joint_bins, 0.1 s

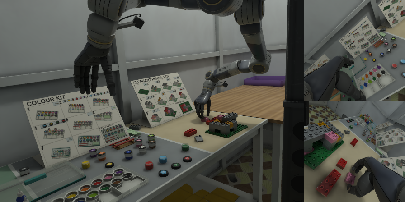R joints -91 -41 94 61 81 -79 -107, 353 -389 36, 0 0 -100, 26 97 0, 44, tips 15 17 124, 24 77 125, 6 76 125, -10 41 66, -21 39 60. L joints -2 102 102 113 -68 -98 -129, 363 399 331, 0 0 -100, -95 30 0, 96, tips 15 12 123, 21 -106 124, 4 -106 125, -13 -107 122, -28 -104 102. Torso joints 732. Base. Camera -95 856 422, 53 -82 -21, -85 -52 -9

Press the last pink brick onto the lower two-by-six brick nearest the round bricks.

127 129 128 124 128 130 125 118 128 128 128 128 128 128 128 128 128 128 128 128 128 128 128 128 128 128 128 128 128 128 255 128 128 128 128 128 128 128 128 128 128 128 128 128 128 128 128 128 128 128
